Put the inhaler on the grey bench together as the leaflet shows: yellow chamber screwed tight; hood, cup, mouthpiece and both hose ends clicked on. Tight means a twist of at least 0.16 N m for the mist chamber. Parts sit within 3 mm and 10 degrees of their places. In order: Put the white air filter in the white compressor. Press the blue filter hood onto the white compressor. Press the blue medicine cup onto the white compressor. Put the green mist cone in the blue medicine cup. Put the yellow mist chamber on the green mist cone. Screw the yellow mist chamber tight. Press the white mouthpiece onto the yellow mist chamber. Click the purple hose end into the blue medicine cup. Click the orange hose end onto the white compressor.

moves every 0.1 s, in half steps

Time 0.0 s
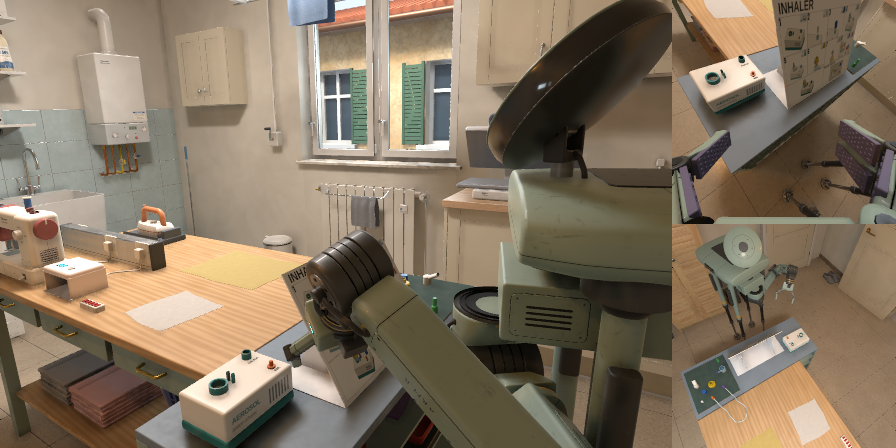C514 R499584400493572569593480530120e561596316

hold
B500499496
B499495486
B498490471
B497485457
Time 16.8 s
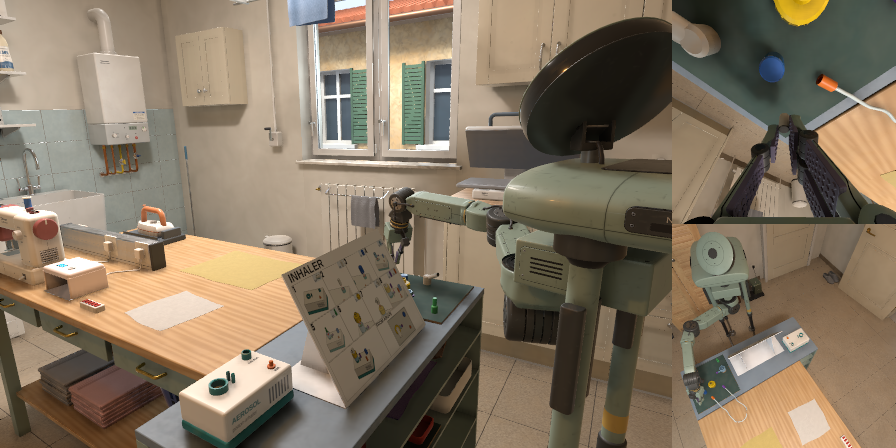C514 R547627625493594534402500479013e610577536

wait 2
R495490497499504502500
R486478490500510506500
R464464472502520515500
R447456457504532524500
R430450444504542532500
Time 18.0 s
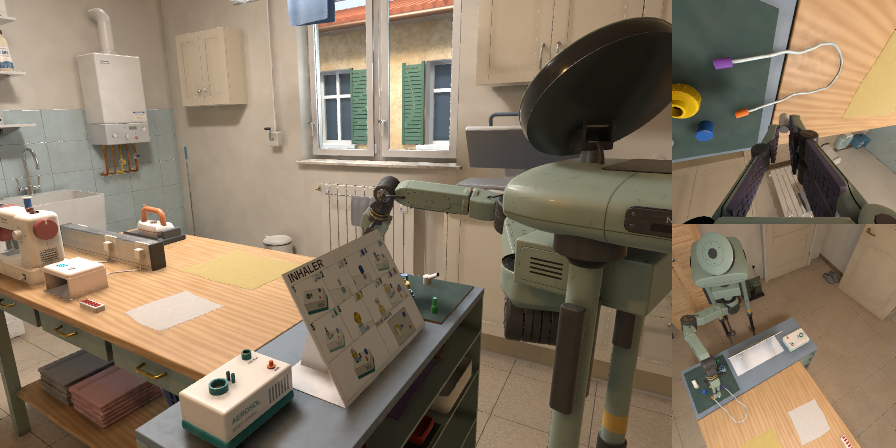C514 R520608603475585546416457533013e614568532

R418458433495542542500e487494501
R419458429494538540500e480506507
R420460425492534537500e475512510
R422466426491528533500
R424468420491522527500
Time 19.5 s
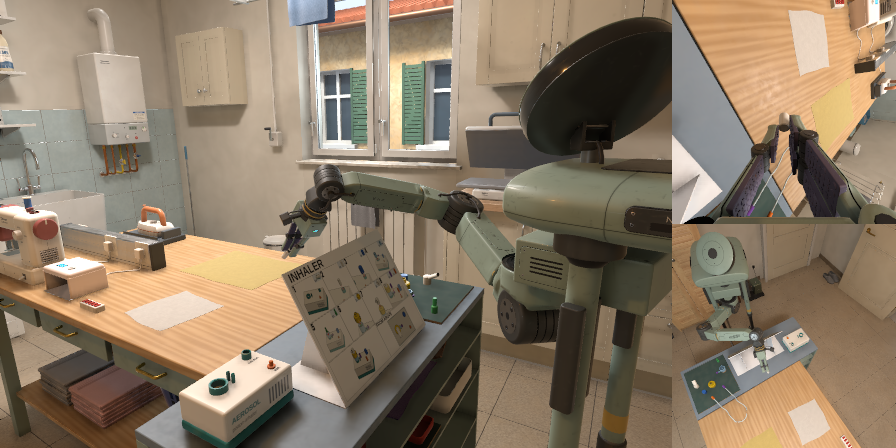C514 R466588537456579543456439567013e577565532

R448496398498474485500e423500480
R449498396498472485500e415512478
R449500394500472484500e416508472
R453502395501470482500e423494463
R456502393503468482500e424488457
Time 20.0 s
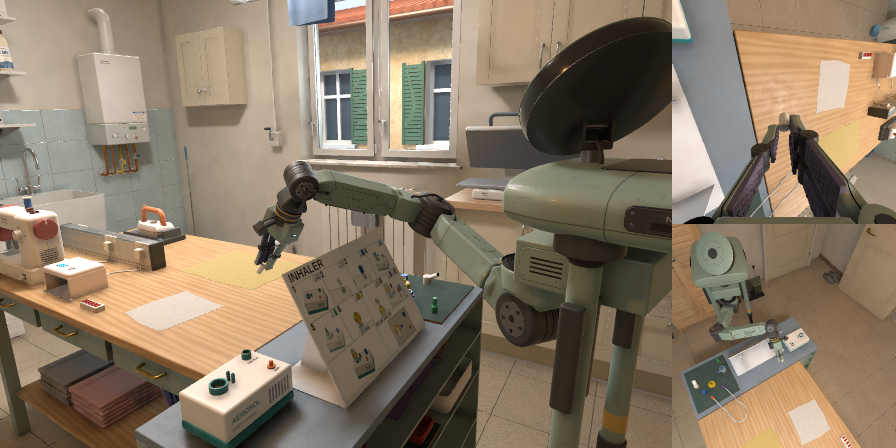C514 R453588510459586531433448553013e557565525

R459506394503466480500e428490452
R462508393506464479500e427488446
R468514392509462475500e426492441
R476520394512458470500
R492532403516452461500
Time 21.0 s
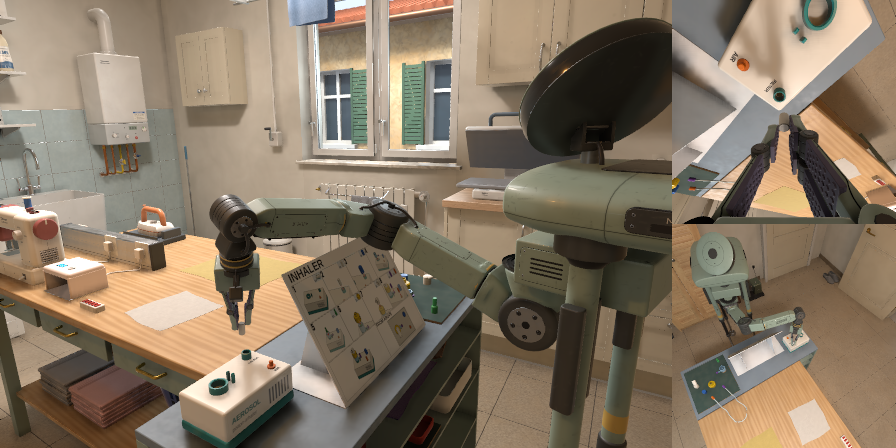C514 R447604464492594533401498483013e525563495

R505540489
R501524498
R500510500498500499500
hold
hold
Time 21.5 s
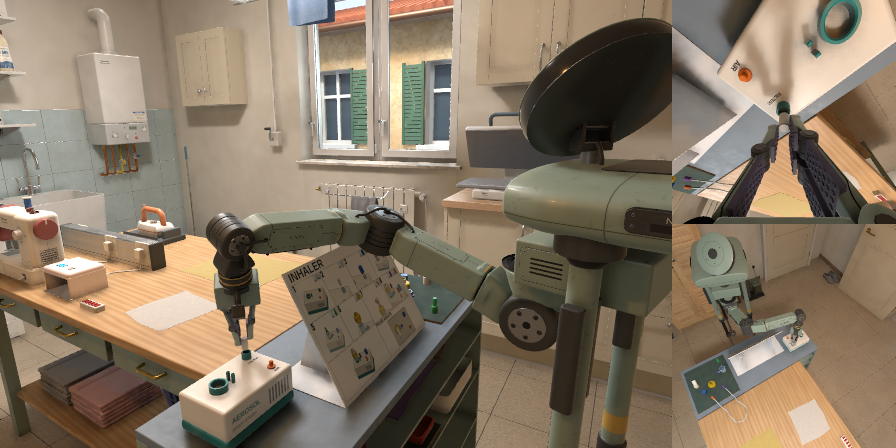C514 R448610462495594534402502479013e523566495

R500500500
R502504501502500501500
R502508499
R502510499
R500512500
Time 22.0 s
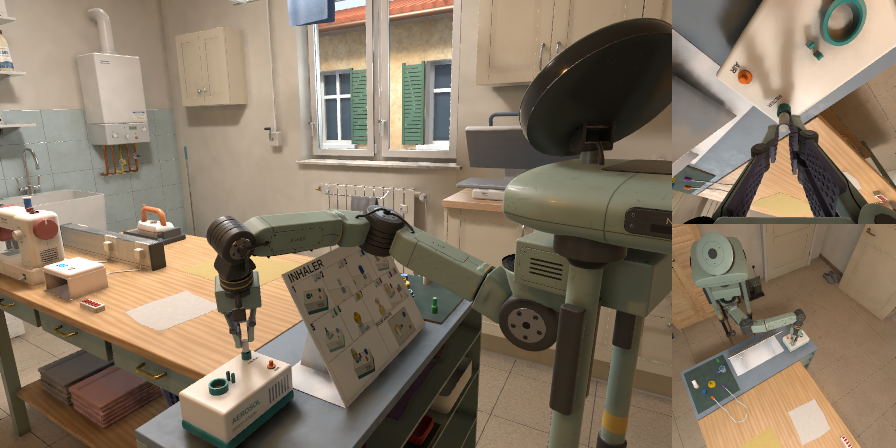C514 R448611462495594535402502479013e523566495

R500512500
R500500500
hold
hold
hold
hold
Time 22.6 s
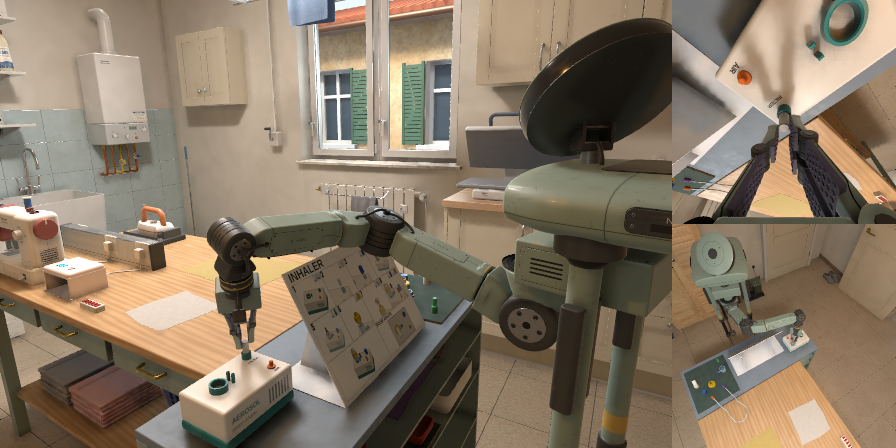C514 R448612462495594534402502480013e523566495

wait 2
R500496500
R500494500
R500492500
R500494500
hold
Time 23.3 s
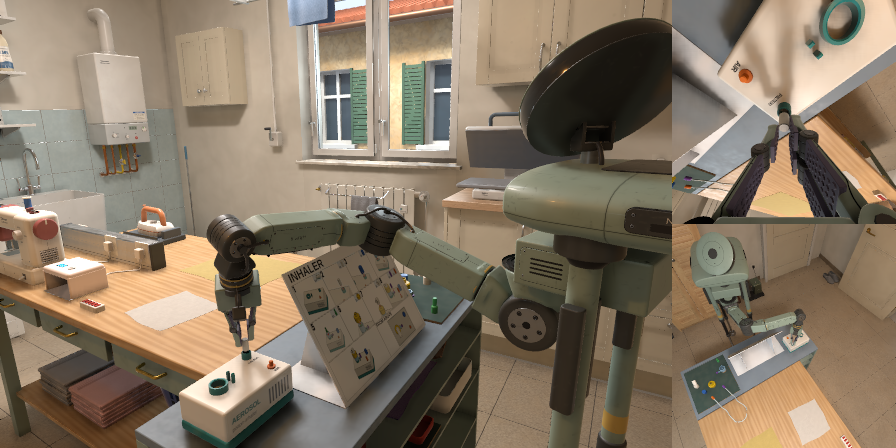C514 R448610462495594535402502479013e523566495

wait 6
R502502501
R502506501501500502500
R500510500
R500512500
R500512500
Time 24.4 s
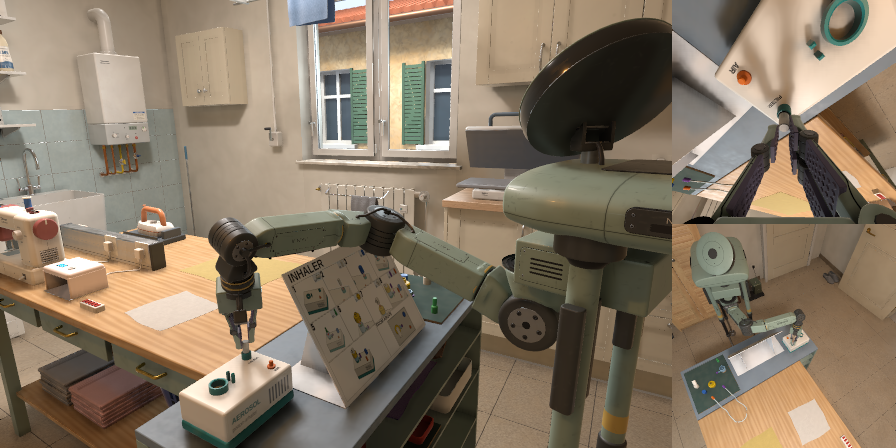C514 R448612462493593535402501479013e523566495

R501514502
R499514502
R501512502
R501512502
R499512502
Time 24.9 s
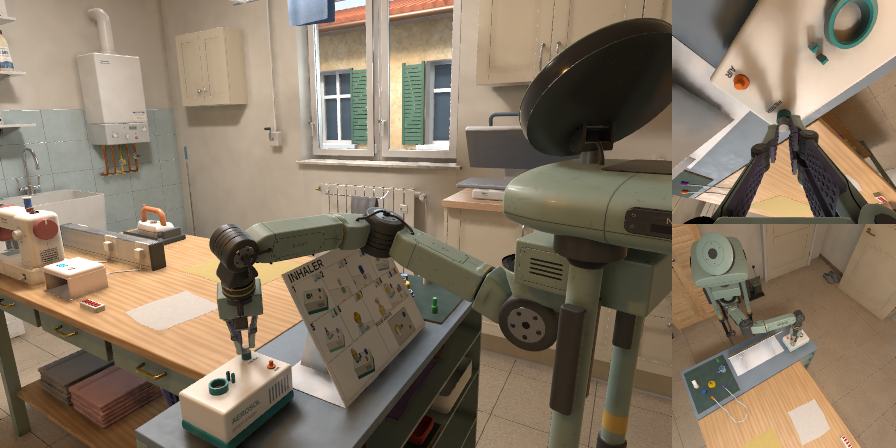C514 R449615462493594535402501479013e523567496

hold
R500500500500500500500
R499500502
hold
hold
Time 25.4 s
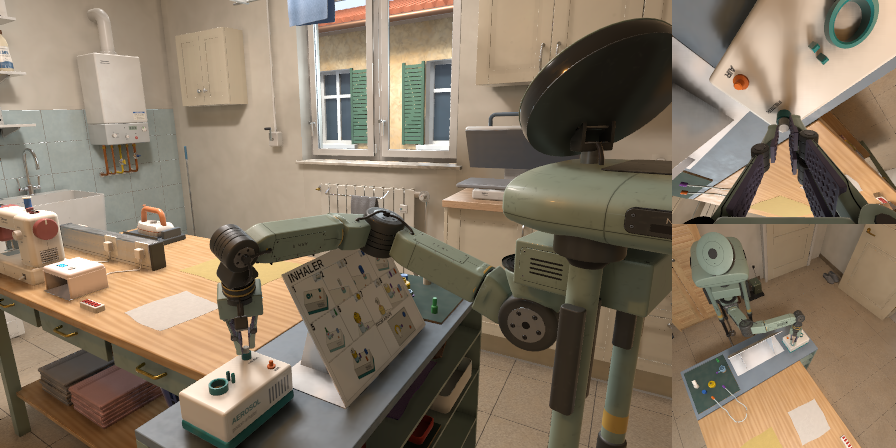C514 R448615462493594535402500479013e523567496

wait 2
R499490502
R499480502
R502476501
R502478501
R500488500
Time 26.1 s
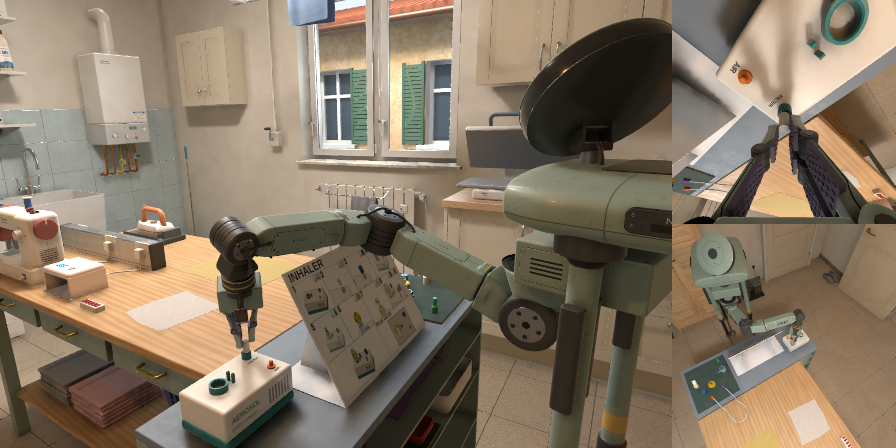C514 R449611462493594535402500480013e524565496

R498496499501500498500
hold
R500500500
hold
R500504500499500502500
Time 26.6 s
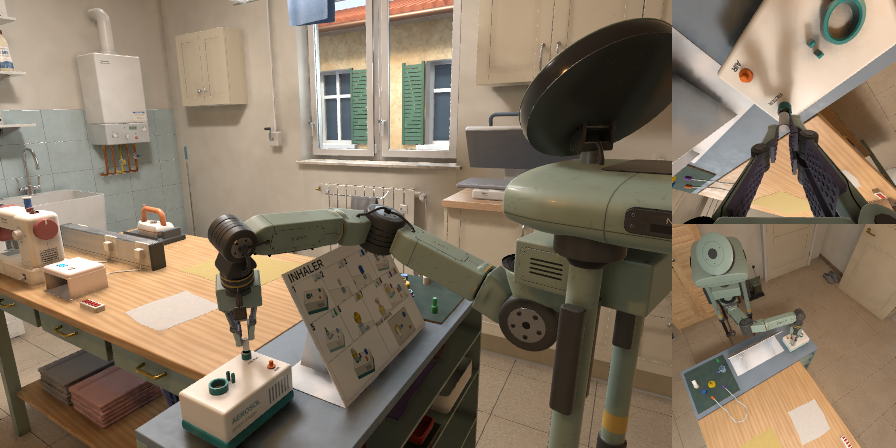C514 R449610462494593535402501480013e524565495

R500508500
R500510500
R500510500
R500512500
R499514502
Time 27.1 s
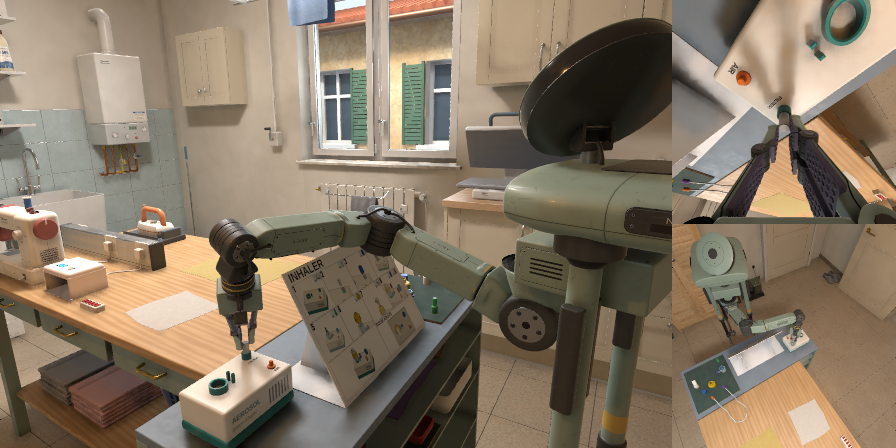C514 R448613462493594535402500480013e524566496

R500512500
R500512500
R500512500
hold
R500500500
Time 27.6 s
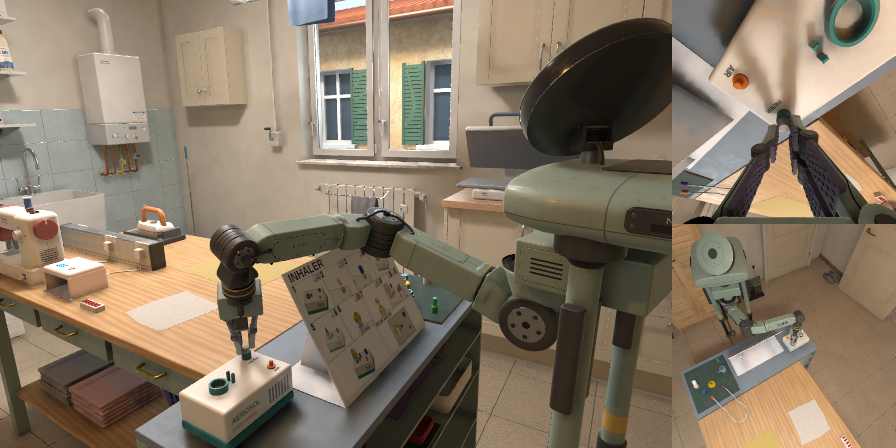C514 R448615462493593535402500480013e523567496

hold
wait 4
R500500500500500500511
hold
hold
hold
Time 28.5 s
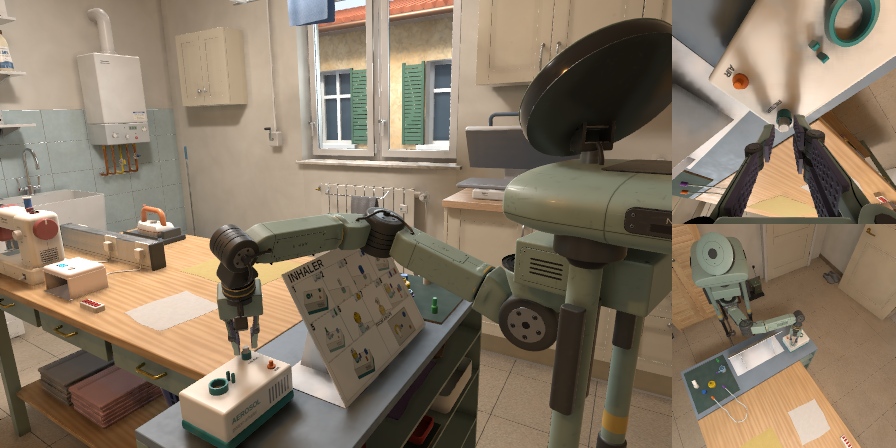C514 R448615462493594535402500480024e523567496

hold
R500488500
R498474501499502502520
R479458509496514515500
R456450517492530531500
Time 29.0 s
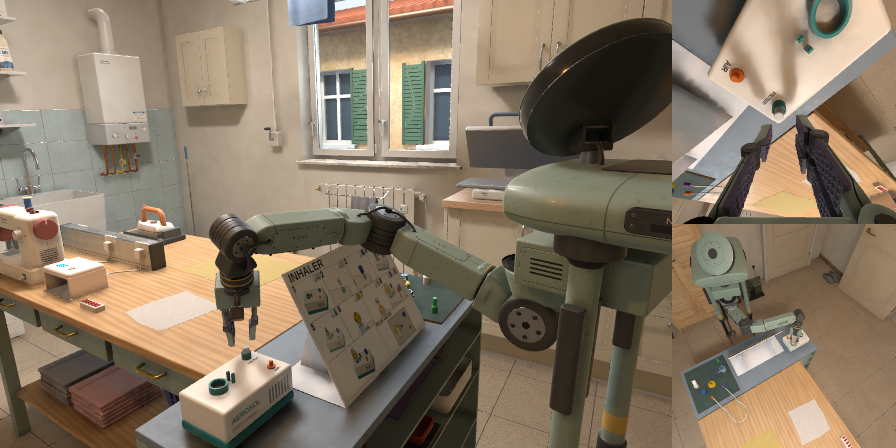C514 R446609463489594534401493486034e524565496

R435452526488544544500
R427460533484550552500
R441466553480556553500
R464470575476562552500
R492474593475562547500
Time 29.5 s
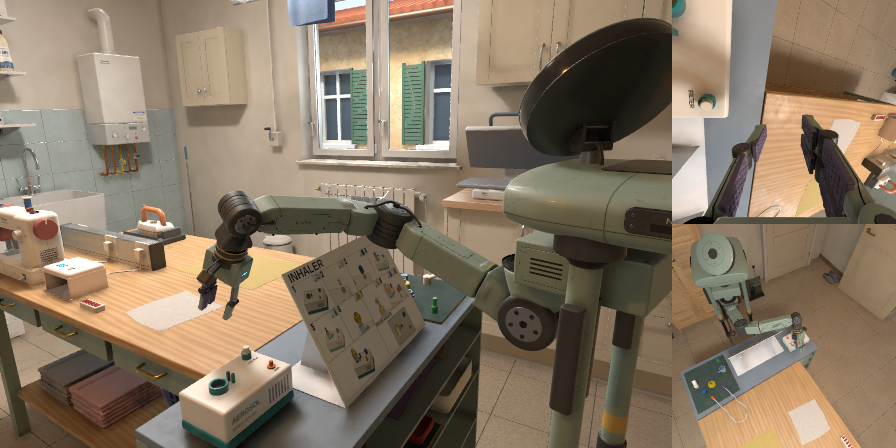C514 R432599477464588530419455538044e529563501

R516478604475560541500
R534482608475556533500
R542486606476552529500e571514568
R547488605477548525500
R549488604477546523500
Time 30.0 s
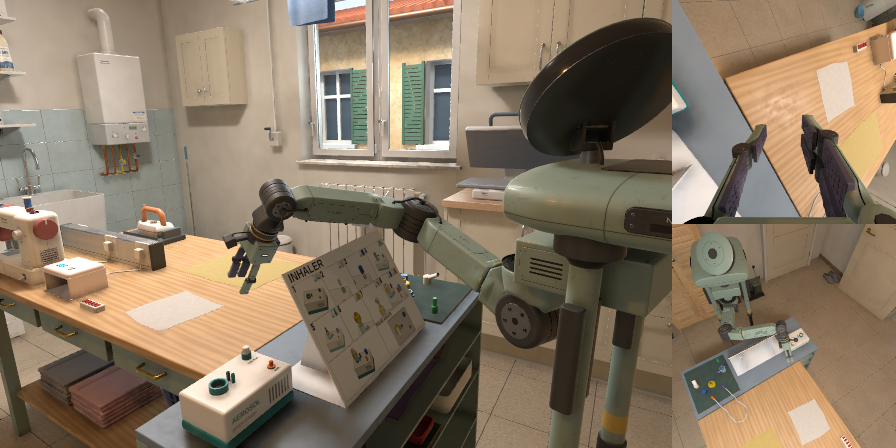C514 R441595504455584531461450578044e547566519

R552488602478546521500
R554490601478544519500
R556490602479542517500
R557490600481540516500
R559492600481540516500
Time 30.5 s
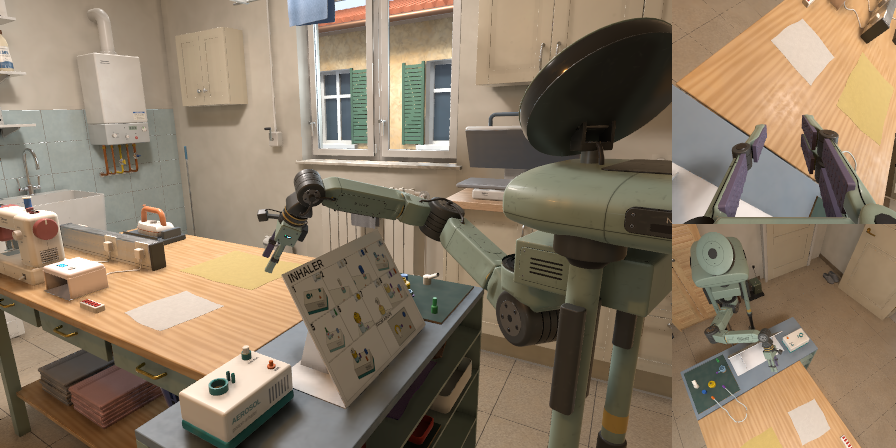C514 R454592528453582533499462593044e566569530

R559494598481540516500
R561496597481540516500e562524523
R565496598481540516500
R568500596483540516500
R567502592484538514500
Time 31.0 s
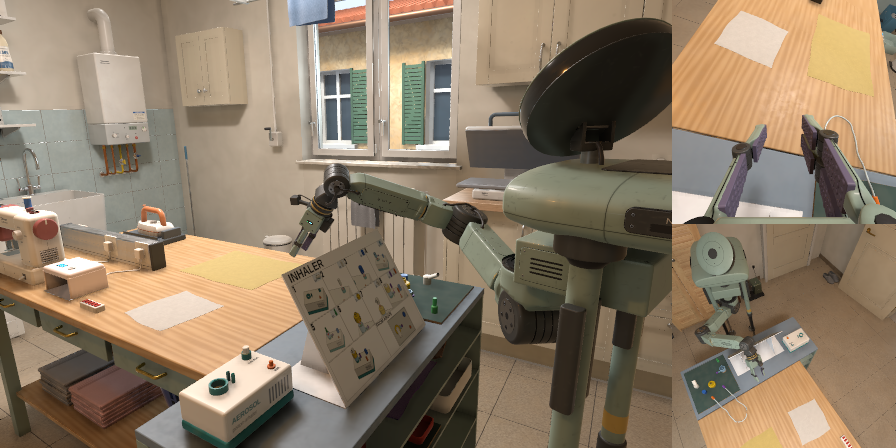C514 R472591556453581536540483590044e583575536

R571504591484538514500
R572506589486538513500
R577510586489538512500
R578514582489536512500
R581520577489536510500
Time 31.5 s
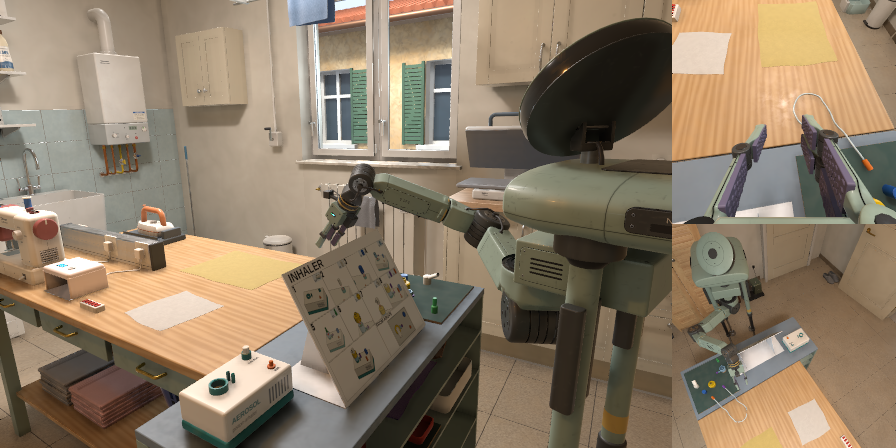C514 R492594578457580541568499573044e599579538

R586524574492536508500e556528500
R592528568494534507500
R591534561497532505500
R595540554499530502500
R594544545502526501500
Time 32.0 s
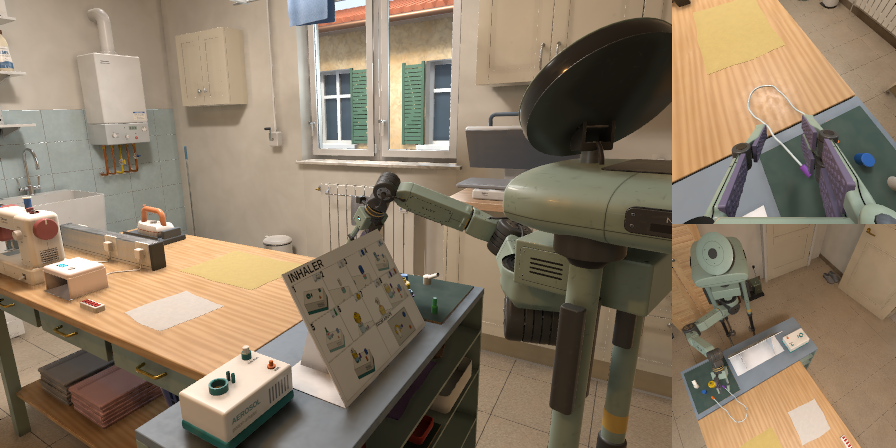C514 R516603595466580550586505550044e614586537

R598548538502526499500
R597552534505524497500
R599556532505524495500
R597556532505522495500
R593554531507522498500
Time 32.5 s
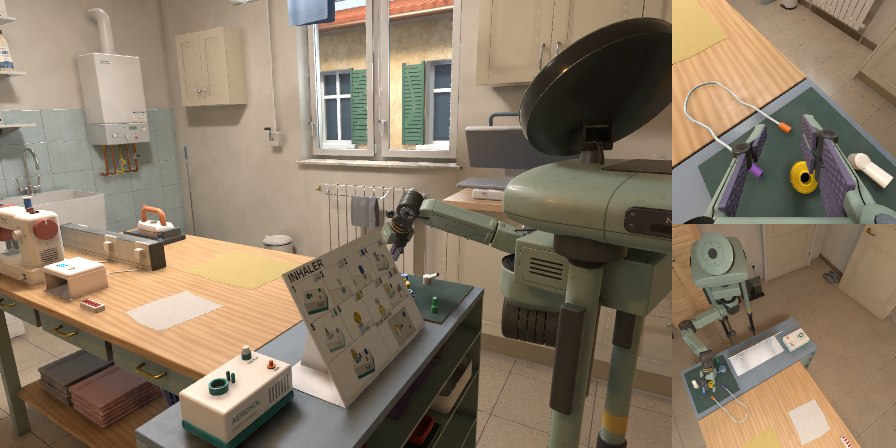C514 R541616604479578559595502531044e631593532

R582552528507520498500
R565546521504516499500
R548540515504512499500
R530532510
R513522505
